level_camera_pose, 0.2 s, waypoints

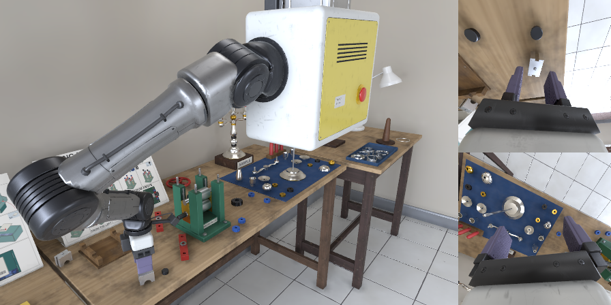R 237 305 1311, 37 93 -5, -12 0 -99, 94. L -246 562 733, 0 100 0, 43 0 -90, 40. Base. Camera 625, -1 32 95, 100 2 0
R559576578537593495488500401094 L438640433500600500543500410040 B500500500

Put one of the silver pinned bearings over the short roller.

L439646433500600500543500410040
